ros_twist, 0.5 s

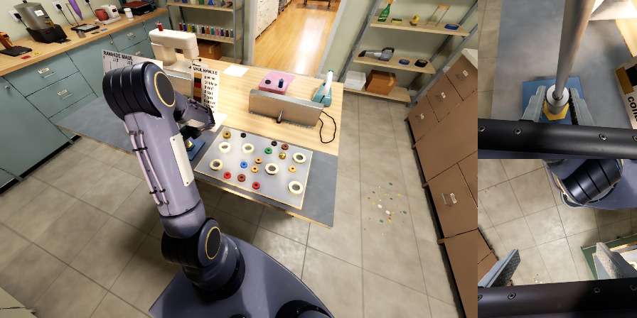R 179 -279 350, 0 0 -100, 0 100 0, 110. L 369 592 98, -2 71 -70, 100 3 0, 32. Camera 33 44 653, 51 36 -78, 57 -82 0

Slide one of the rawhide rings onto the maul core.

right_twist: {linear: {x: -0.001, y: 0.000, z: 0.000}, angular: {x: 0.00, y: 0.00, z: 0.00}}
right_gripper: {position: 0.110}
left_twist: {linear: {x: -0.001, y: -0.010, z: 0.001}, angular: {x: 0.00, y: 0.00, z: 0.00}}
left_gripper: {position: 0.047}
